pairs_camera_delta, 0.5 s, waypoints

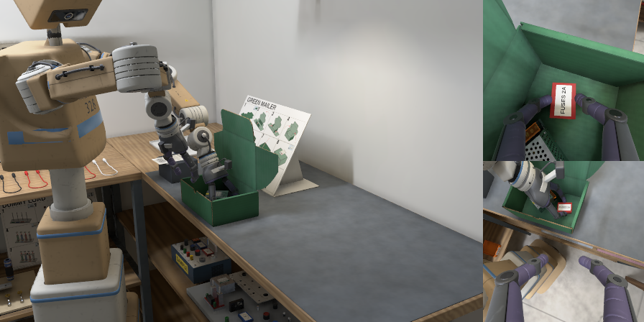R -155 37 1466, 22 77 59, 71 29 -64, 48, tips 0 -33 146, 0 32 146. L -37 147 1650, 40 92 -5, -65 24 -72, 35, tips 0 26 146, 0 -26 146. Base. Camera 659, -2 -95 -30

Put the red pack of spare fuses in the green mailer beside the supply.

R: position x=+0 y=+0 z=+0 grip=+1 thumb thumb_x=+0 thumb_y=+0 thumb_z=+0 index index_x=+0 index_y=+0 index_z=+0 | L: position x=+0 y=+0 z=+0 rotation rx=+0.1 ry=+0.0 rz=+0.0 grip=+27 thumb thumb_x=+0 thumb_y=+15 thumb_z=+0 index index_x=+0 index_y=-12 index_z=+0 | base forward=+0 left=+0 turn_left=+0.0
